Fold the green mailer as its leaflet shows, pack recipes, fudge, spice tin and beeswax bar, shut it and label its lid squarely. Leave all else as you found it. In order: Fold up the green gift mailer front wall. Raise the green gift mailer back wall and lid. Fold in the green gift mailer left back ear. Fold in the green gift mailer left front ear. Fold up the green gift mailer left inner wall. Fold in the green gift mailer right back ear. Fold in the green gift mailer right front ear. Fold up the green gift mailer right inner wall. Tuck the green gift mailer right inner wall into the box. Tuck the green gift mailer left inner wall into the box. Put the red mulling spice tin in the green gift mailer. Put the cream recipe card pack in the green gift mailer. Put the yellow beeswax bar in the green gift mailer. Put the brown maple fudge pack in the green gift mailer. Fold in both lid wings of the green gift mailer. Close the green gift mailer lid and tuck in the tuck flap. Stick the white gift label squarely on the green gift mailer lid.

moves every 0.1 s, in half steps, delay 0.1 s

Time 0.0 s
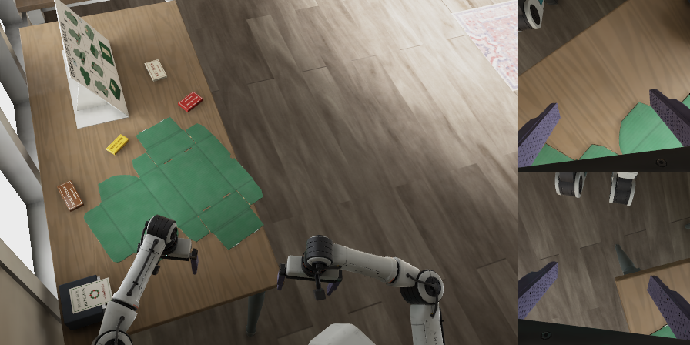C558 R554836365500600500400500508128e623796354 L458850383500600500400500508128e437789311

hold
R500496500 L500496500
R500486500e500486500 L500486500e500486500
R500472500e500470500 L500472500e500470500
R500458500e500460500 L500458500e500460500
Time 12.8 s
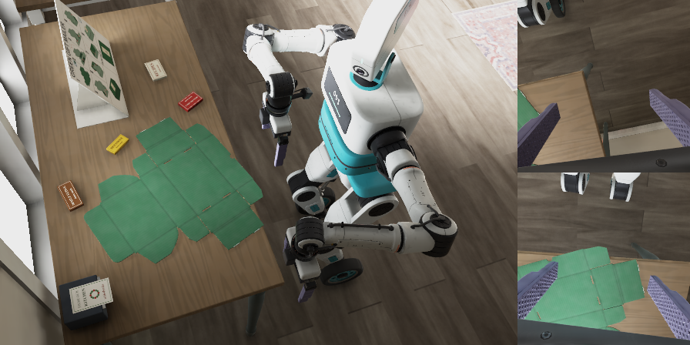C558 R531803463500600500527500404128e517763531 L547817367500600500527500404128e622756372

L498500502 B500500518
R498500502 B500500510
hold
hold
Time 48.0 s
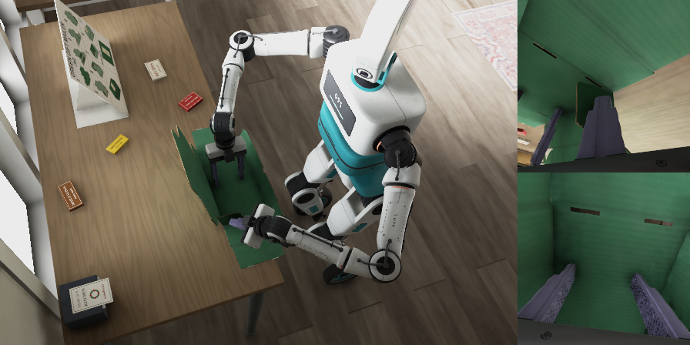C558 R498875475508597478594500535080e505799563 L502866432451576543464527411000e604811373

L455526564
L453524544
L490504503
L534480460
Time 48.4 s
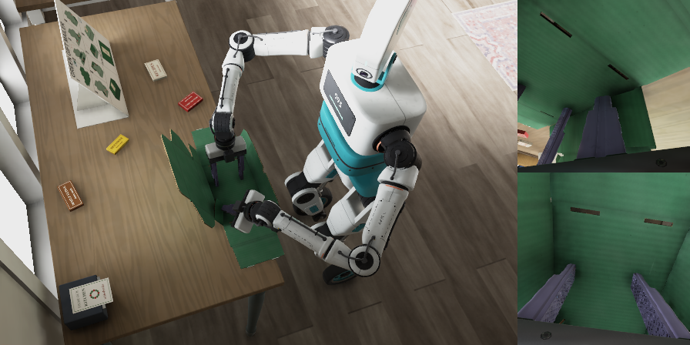C558 R498875475508597478594500535080e505799563 L494871446451576543463527411000e592817379

L544472430500500500500
L538472425498504498500
L548460446492512497500
L567442470483522496500
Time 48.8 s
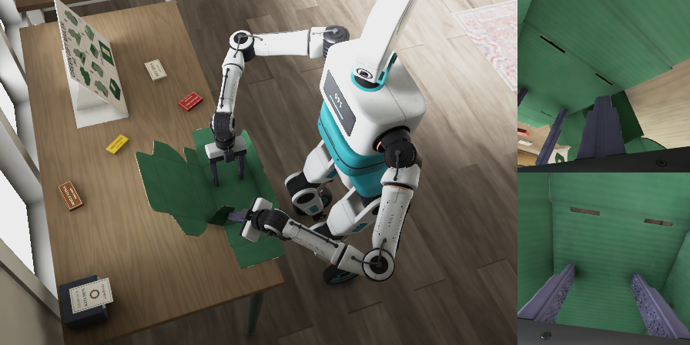C558 R498875475508597478594500535080e506799563 L502866434452576543462527411000e603812374

L586430492477530493500
L597430503473534491500e524446483
L610456509471536491500
L618486511471536491500
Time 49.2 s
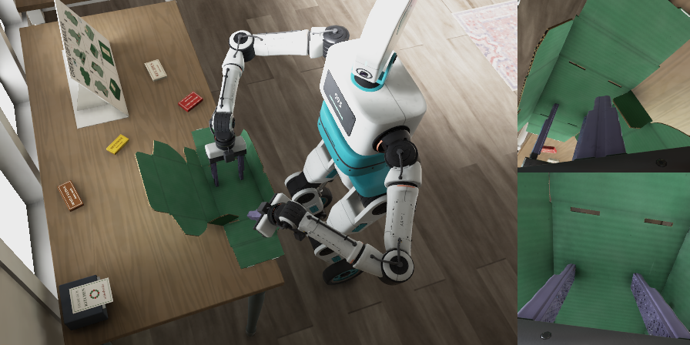C558 R498875475508597478594500535080e505799563 L519852431463584539446514417000e610801369

L622510510471536491500
L618530511473534491500
L582552511481526492500
L538568512489516495500
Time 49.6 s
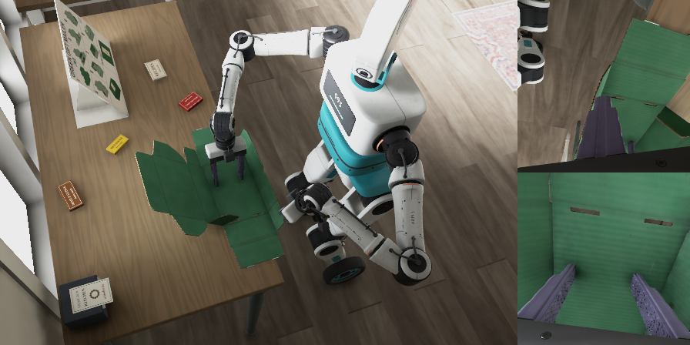C558 R498875475508597478594500535080e505799563 L545852433476593527427501432000e619796367

L505580511
L483576510500502498500
L453542497
L430504486e449512508
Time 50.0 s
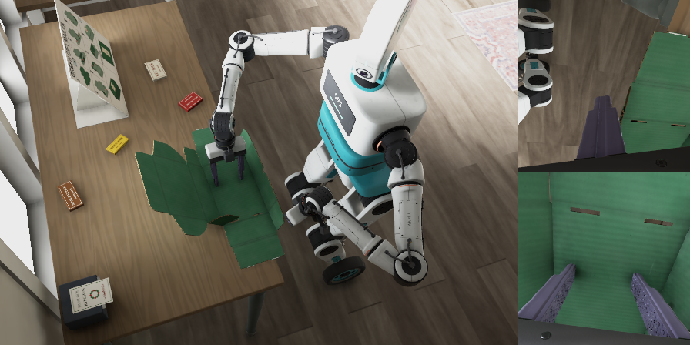C558 R498875475508597478594500535080e505799563 L549868436480595525422499437000e618802368

L416486492e433506512
L412486506
L416496526
L426506541
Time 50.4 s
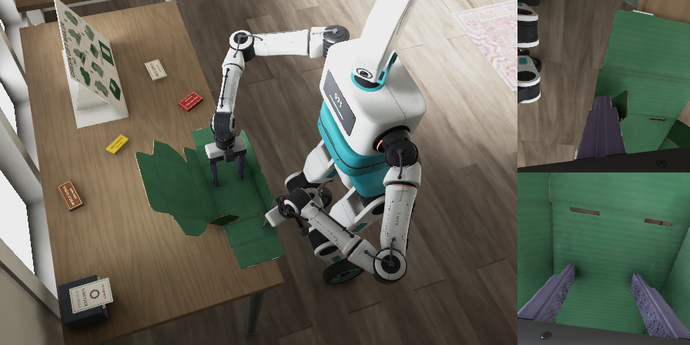C558 R498875475508597478594500534080e506799563 L532867435480595525422500437000e604805371

L451516560
L475518577
L496514587
L507508578
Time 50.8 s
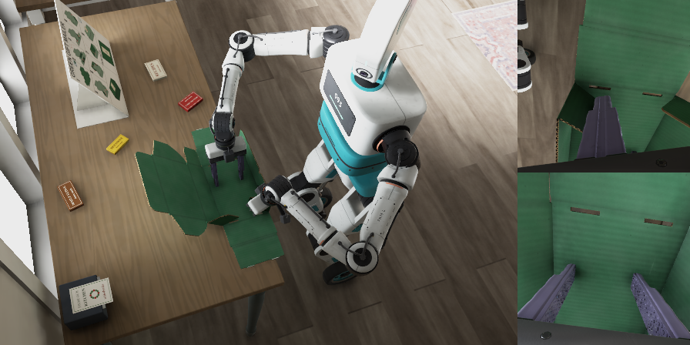C558 R498875475508597478594500534080e505799563 L521869447480595524422500437000e588810379

L502502516
L494498448
L500490415
L515478418
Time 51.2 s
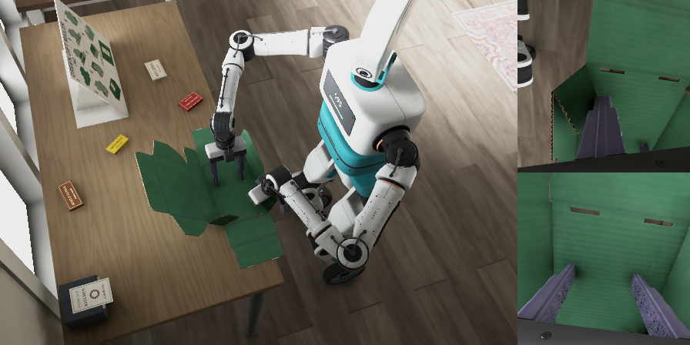C558 R498875475508597478594500534080e505799563 L521870451480595524422499437000e586811380

L518458429
L511434440e535456474
L502408451e518448480
L498398464
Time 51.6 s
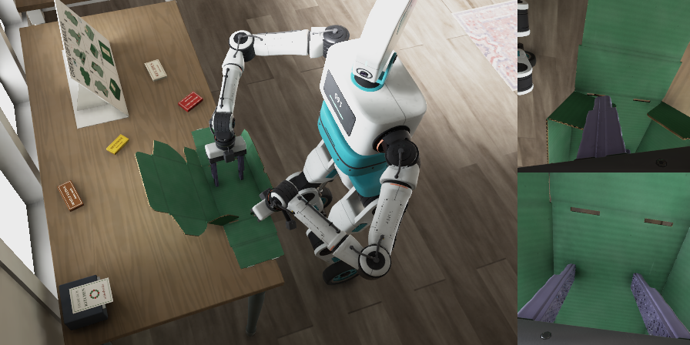C558 R498875475508597478594500534080e506799563 L524861436479595525422499437000e597804373

L498434480
L499480494
hold
L498502500
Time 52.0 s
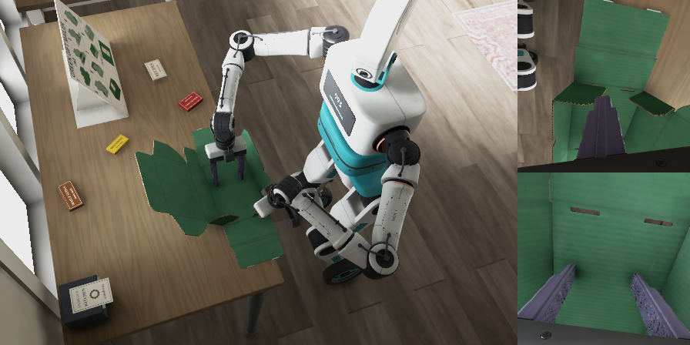C558 R498875475508597478594500534080e505799563 L524846431479595525422499437000e598798371

hold
hold
L498502498
L498500496
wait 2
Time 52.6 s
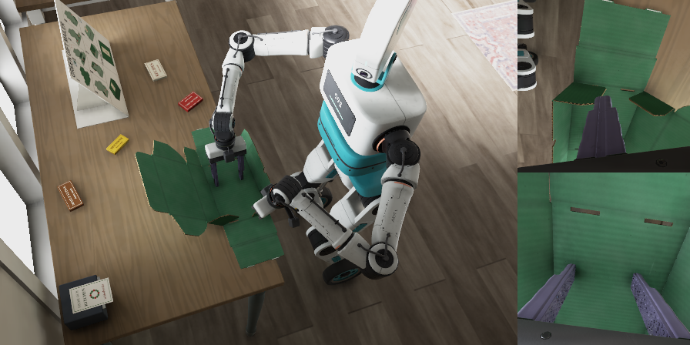C558 R498875475508597478594500534080e505799563 L524846431480595525422500437000e598798371

hold
L509506491505476491514
L520512482510452483517
L526514479514444478500
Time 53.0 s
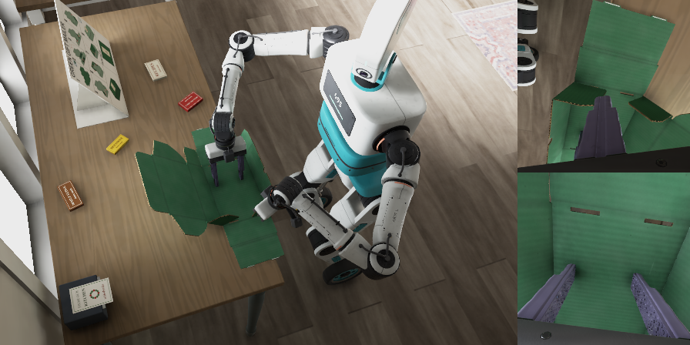C558 R498875475508597478594500534080e505799563 L526847429481595524431504428000e599798371

L526512481514444478526
L524512481514442478500
L522512481512444481520
L522512481512448481500
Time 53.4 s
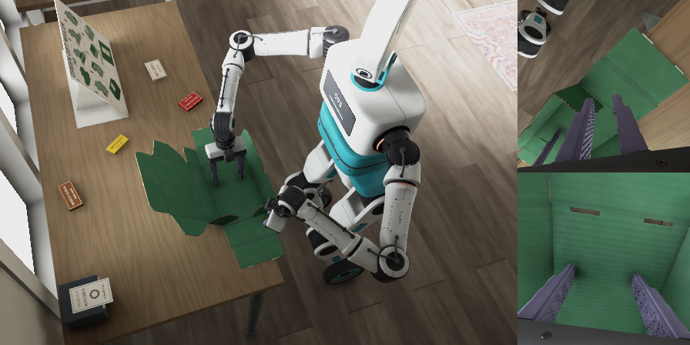C558 R498875475508597478594500534080e505799563 L532849425485595527469521407034e605798370

L522512481512450481508
L520516480512456482500
L520520480515460486504
L523532469518458486500
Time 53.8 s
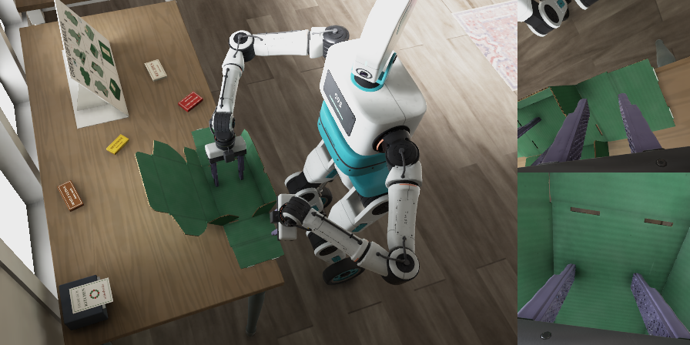C558 R498875475508597478594500534080e505799563 L536852421487594530506531405047e611798368

L527550457523458487500
L526572447526472495500
L522584447527490503500
L510584469523498507500
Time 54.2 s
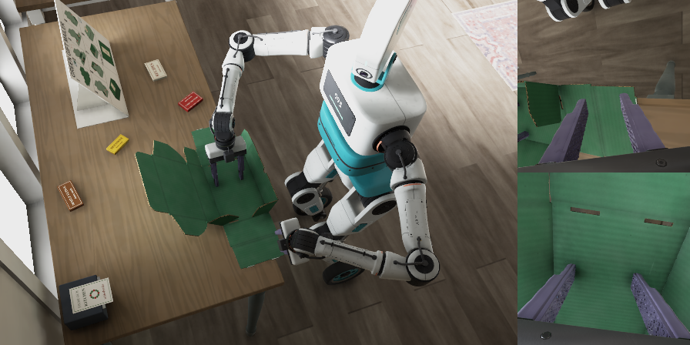C558 R498875475508597478594500534080e505799563 L542864412484589543531546417046e624797368

L500572496519500508497
L492540521511502505500e492510501
L488504532506500503478
L487468528508500503500
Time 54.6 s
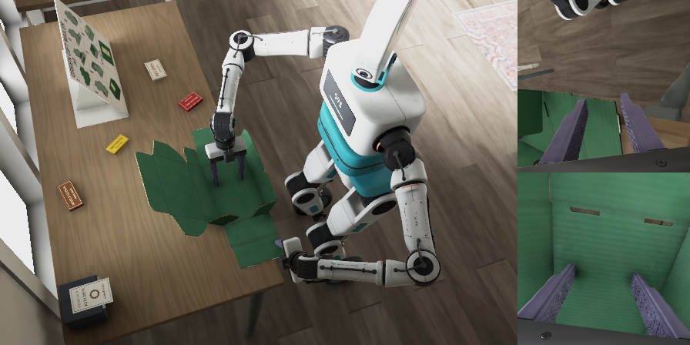C558 R498875475508597478594500534080e505799563 L542876412480582554528557423039e627800368

L487444528511500505481
L484442536
L483454540498500500494
L486474532496500498490
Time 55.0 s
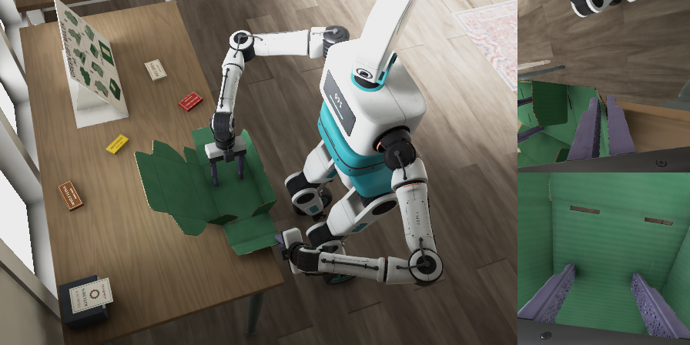C558 R497875475508597478594500534080e505799563 L540866418478579557528561426005e628798368

hold
hold
L493498513500502500500
L491490523481502490500
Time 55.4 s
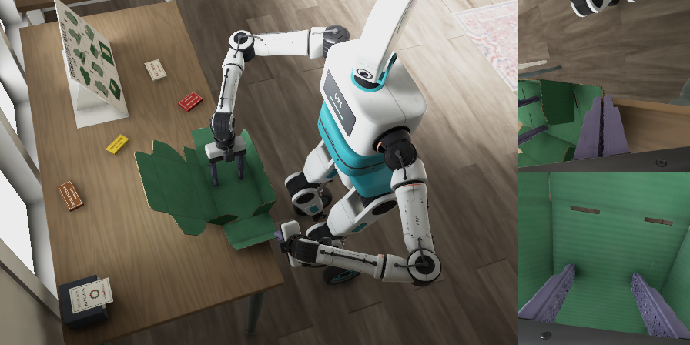C558 R497875475508597478594500534080e505799563 L539864419479581554529558424002e626798368

L488482532458502483500
L486478536449502480500
L486476538451502479500
L483470542451502479500
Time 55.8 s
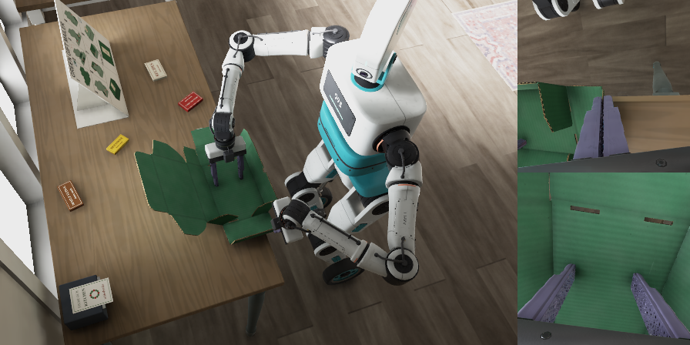C558 R497875475508597478594500535080e505799563 L538860424491597523534524409002e611799368

L480466551449502478500e334476561
L477462561451502479500e333444586
L472460572454502481500e345420608
Re502508504 L466468588460500483500e363410637
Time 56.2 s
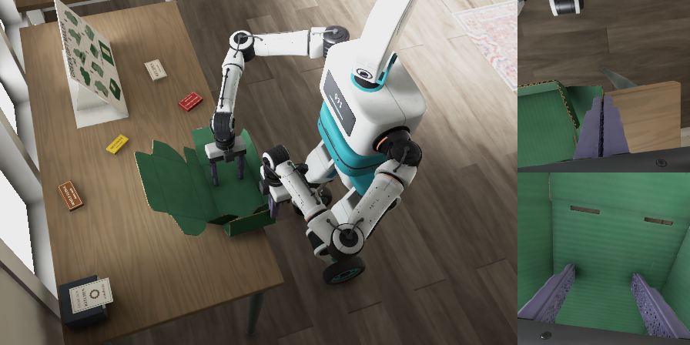C558 R497875475508597478594500535080e505799563 L534851433507598480534478409002e576793382

L463476597466500486500e391410652
L472492570483500492500e440446606
L487504528
L496508502
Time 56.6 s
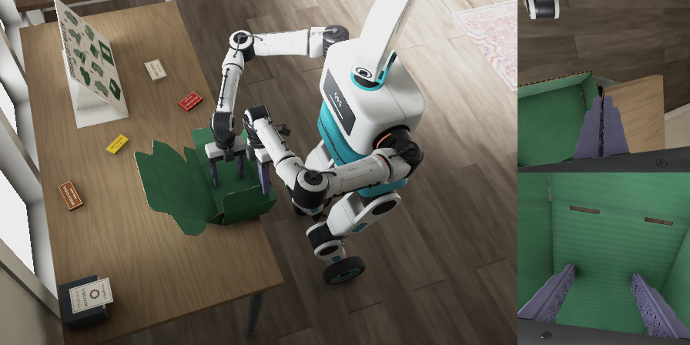C558 R497875475508597478594500535080e506799563 L529845449516588456531453417002e552776411

L498508500504502502500
hold
hold
L505514475529500511500e547482422
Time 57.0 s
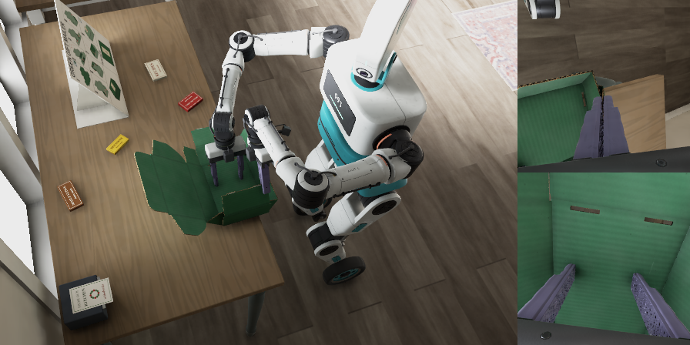C558 R497875475508597478594500535080e506799563 L529845448516589457531454417002e552775411

L516516450555500520500e603486349
L519522439567500524500
L518526446567500524500
L515534454567500522500
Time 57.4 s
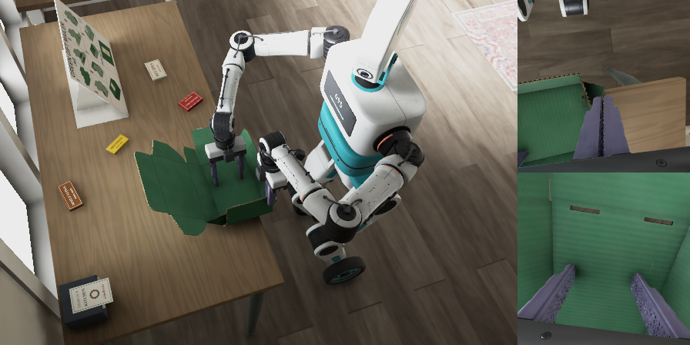C558 R497875475508597478594500535080e506799563 L533846438503599490534490407002e570774387

R504516498 L515540456567500522500
L514544460567500522500
L512542464563500521522
L506530481540500514500
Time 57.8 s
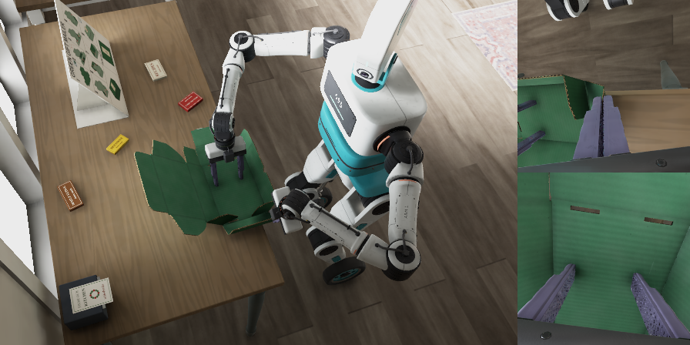C558 R497875475508597478594500535080e506799563 L537852426486593535532538413002e608786368

hold
hold
hold
L498502498502500500500
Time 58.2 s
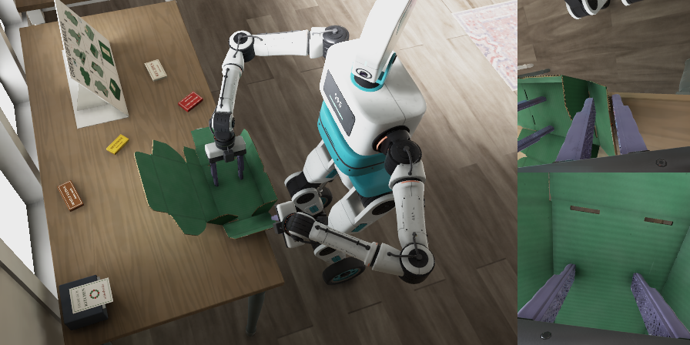C558 R497875475508597478594500535080e506799563 L537855426483587546530549418024e618789367

R502508500 L499492494502500502509
R500464504e497476510 L505458477500504502500
R499414510498500500497e497454523 L510424465496510502508
R492384519496502500500e498446532 L501432476491522509500
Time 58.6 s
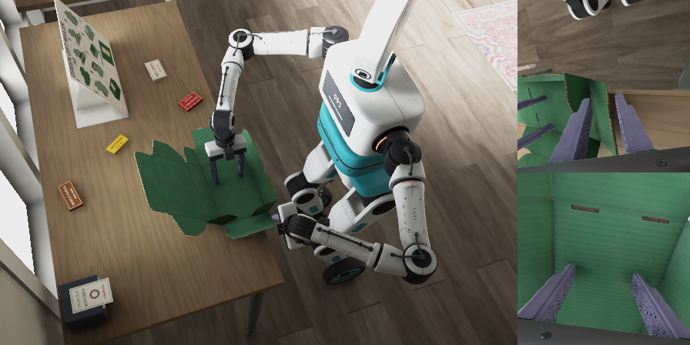C558 R497870476508597478594500535080e505798564 L538849422483587546528549418041e620789367

R486396534494502501478e501452544 L488460497487536514507
R471426562488502501500 L477480511486546516500e456498501
R460450585482502500460 L474482515482550518507
R455464600478502501473 L474484521482550520500
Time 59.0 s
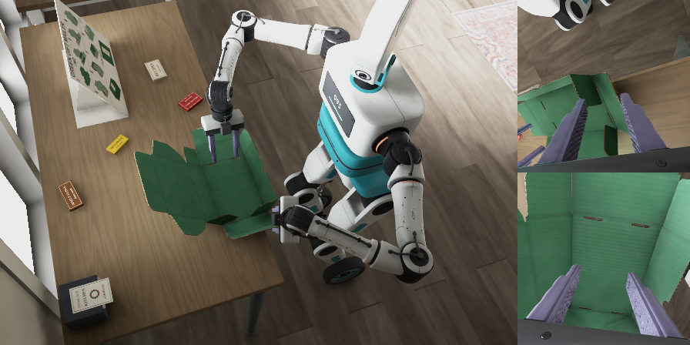C558 R493850486506595471594504533055e506788575 L535840421486589542498543410055e616787367

R454472606478504503476 L472490523484548518507
R452470604478504503500 L465494530484550518500
R451476598478506501495 L457500543482554520506
R441508561481522492500 L447512563482558518500
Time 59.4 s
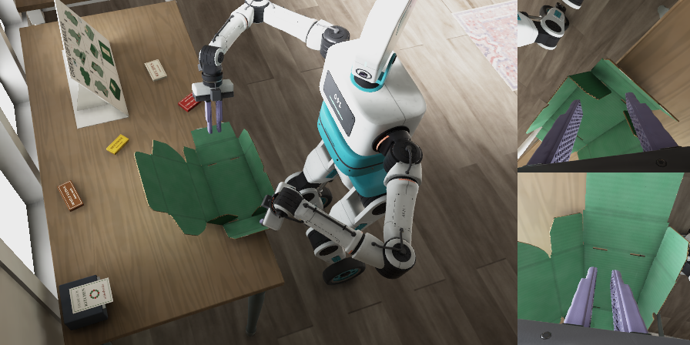C558 R483843508504589455595511529015e517789601 L528838427488593536458528413069e604785369

R430544520486540482496 L439526580484558516505
R424562501489548475500 L433534586485556514500e391500553
R425562499489548473497 L434534588485554514506
R426562501487548475500 L436536588486552516500
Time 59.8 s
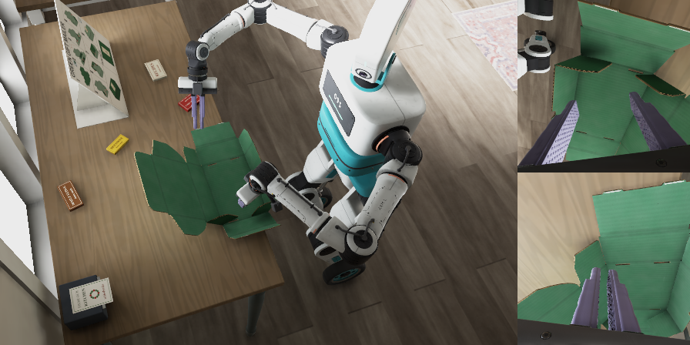C558 R467852514501583445600499500005e520793605 L515843444492595529423512438080e582785377

R425562499487548477494 L441546581485548514500
R429560494487546477500 L456568555491534511500
R436558489490544479500e482526464 L477592529495518507500e477536531
R461548472492532485500e484520466 L491610509e493544513
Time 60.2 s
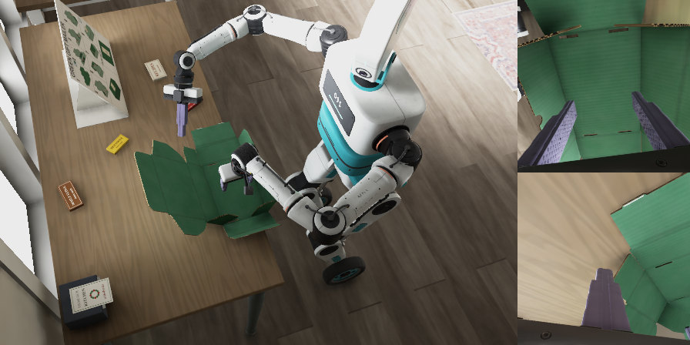C558 R452865514496578437592479468000e517800598 L504855459492597523407501464079e565789392

R487538455495520491500 L496610502
R509532441 L500588500
R523524439 L502556498
R542498465 L502526498
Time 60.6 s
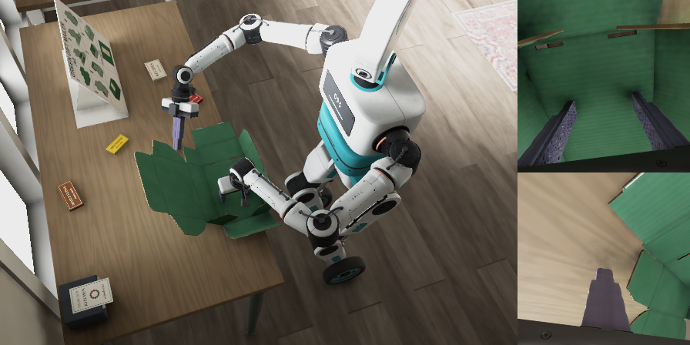C558 R450873503493576435586472457000e514805591 L503875460492597522406500465079e563799395

R558476499
R570468512
R575472505e526470553
R573476490
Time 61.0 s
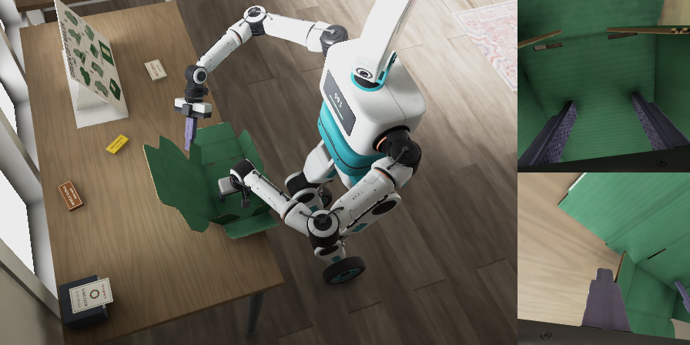C558 R463868503491576436586473457000e518802599 L503875460491597523406500465079e564799395

R568484478
R560498461
R549506450
R530508462
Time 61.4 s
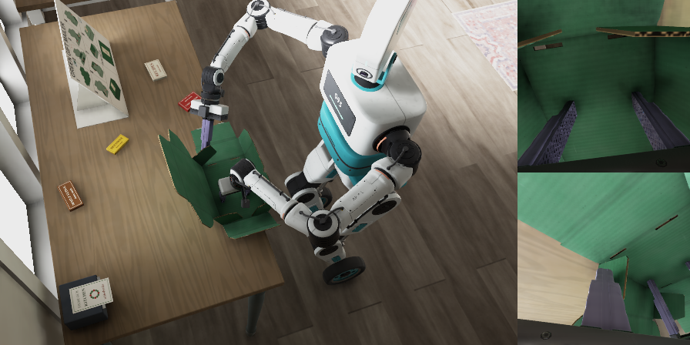C558 R477865497491576436586473457000e520798604 L503875460491597523406500465079e564800395

hold
hold
hold
hold
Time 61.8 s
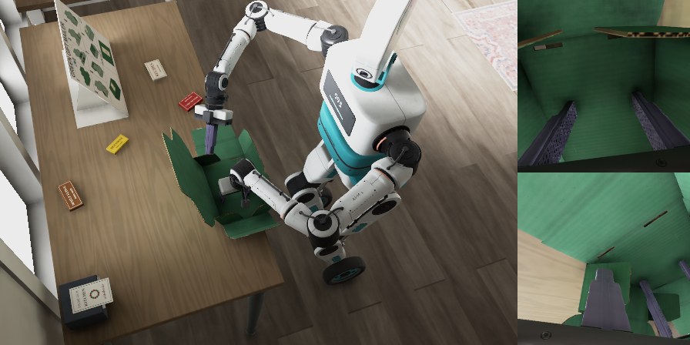C558 R479866493492576435586473457000e519799602 L503875460491597523406500465079e564800395

hold
R496502500
hold
hold
hold
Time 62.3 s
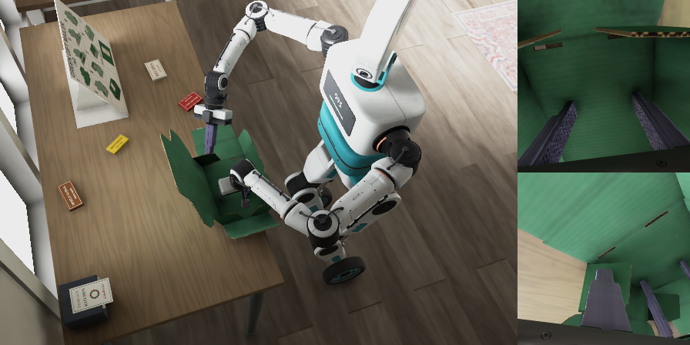C558 R479866494492576435586473457000e519799602 L503875460491597523406500465079e564800395

R506510467
R513520436
R507528425
R497526438e474510447
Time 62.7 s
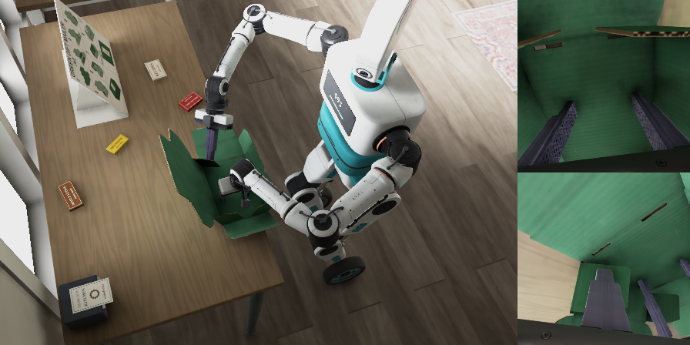C558 R480867487492576436586473457000e516801597 L503875460491597523406500465079e564800395

R495504493
R496478551
R487472582
R481474583502498500500
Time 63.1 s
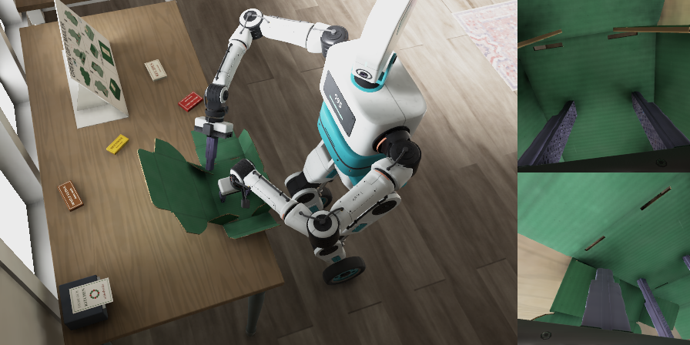C558 R480868485492576436586473457000e515800595 L503875460491597523406500465079e564800394

R502460572508488503500
R536444566515478508500
R564432563521472512500
R580432561525466511500e529454539
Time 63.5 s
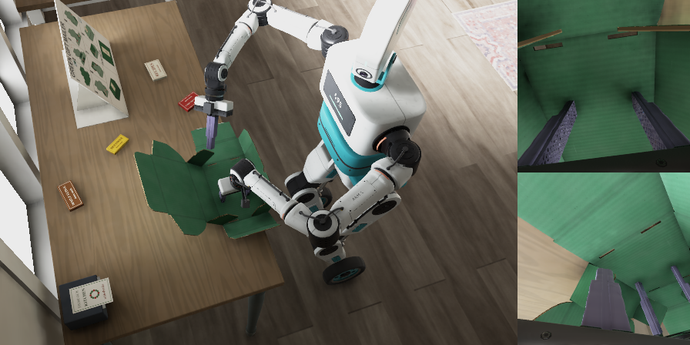C558 R482859501494579439590478463000e522795607 L503875460491597523406500465079e564800394

R590456564527464511500
R599486569527464511500
R601512573527464511500
R597530569525466511500
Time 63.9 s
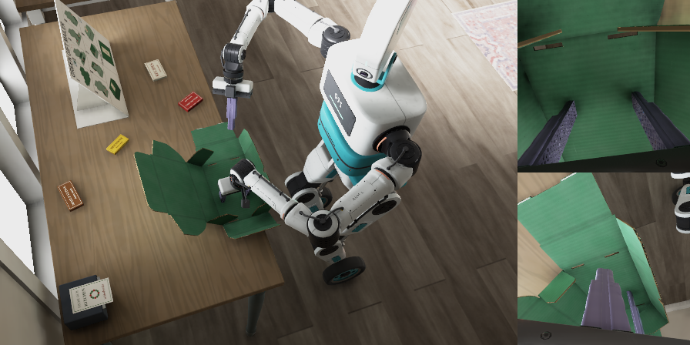C558 R501849516499589455598493483000e530788616 L503875460491597523406500465079e564799395

R572552544519474508500
R540568517513484505500
R513578494
R494576481e471520473
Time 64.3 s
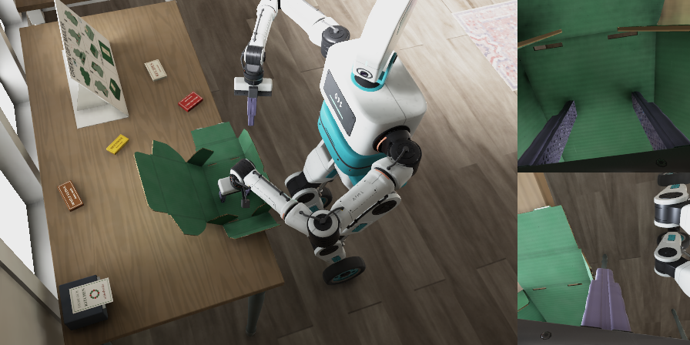C558 R516859526500595468600501502000e535789620 L503875460491597523406500465079e564799395

R463544472502498498500e460508466
R438504465
R432484451500500500500
R437484439
